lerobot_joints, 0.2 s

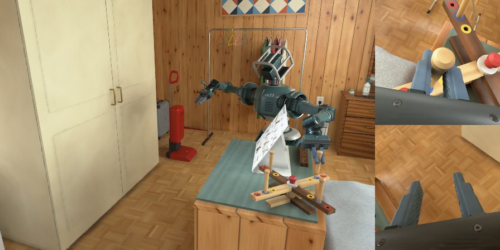R joints 101 104 -82 136 -106 57 33, 415 -378 1024, 81 7 -58, 8 -100 0, 41. L joints 104 68 -100 53 -125 53 47, 573 737 1010, 52 63 -57, 78 -63 0, 15. Torso joints 296. Base. Camera 1661 1366 1544, -52 -79 -31, -83 55 -1
{"right_j1.pos": 101.3, "right_j2.pos": 104.3, "right_j3.pos": -82.2, "right_j4.pos": 136.1, "right_j5.pos": -105.9, "right_j6.pos": 57.0, "right_j7.pos": 33.5, "right_grip.pos": 38, "left_j1.pos": 103.6, "left_j2.pos": 67.8, "left_j3.pos": -99.6, "left_j4.pos": 53.2, "left_j5.pos": -124.9, "left_j6.pos": 52.5, "left_j7.pos": 47.4, "left_grip.pos": 13, "t1.pos": 296.0, "forward.pos": 0.0, "left.pos": 0.0, "turn_left.pos": 0.0}

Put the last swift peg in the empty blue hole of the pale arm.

{"right_j1.pos": 101.3, "right_j2.pos": 104.3, "right_j3.pos": -82.2, "right_j4.pos": 136.1, "right_j5.pos": -105.9, "right_j6.pos": 57.0, "right_j7.pos": 33.5, "right_grip.pos": 38, "left_j1.pos": 103.5, "left_j2.pos": 68.0, "left_j3.pos": -99.6, "left_j4.pos": 53.4, "left_j5.pos": -124.9, "left_j6.pos": 52.5, "left_j7.pos": 47.4, "left_grip.pos": 0, "t1.pos": 296.0, "forward.pos": 0.0, "left.pos": -0.1, "turn_left.pos": 0.0}
